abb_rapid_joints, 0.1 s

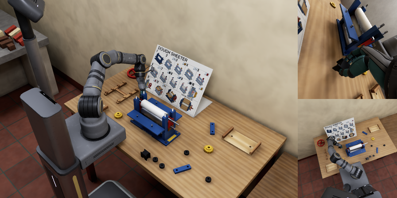R joints -42 64 -39 69 15 88 140, 478 85 865, 0 0 -100, -69 -72 0, 24, tips 13 20 104, 18 56 105, 3 57 105. Torso joints 573. Base. Camera -495 -965 2015, 54 55 -64, 70 -71 -3
MoveAbsJ [-42.1,64.5,-39.4,68.5,15.1,87.8,140.4], vmax, fine, tool0;
g_MoveTo 23.9;
Set_thumb [12.6,20.0,104.3];
Set_index [18.5,56.1,105.4];
Set_middle [3.3,56.9,104.7];
Set_torso [573.0];
Set_base [0.0,0.0,0.0];

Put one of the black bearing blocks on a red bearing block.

MoveAbsJ [-49.5,51.0,-43.3,80.9,8.1,87.2,134.6], vmax, fine, tool0;
g_MoveTo 9.3;
Set_thumb [14.6,36.9,99.5];
Set_index [17.6,43.7,101.6];
Set_middle [3.5,51.5,102.4];
Set_base [-0.1,-0.1,0.0];
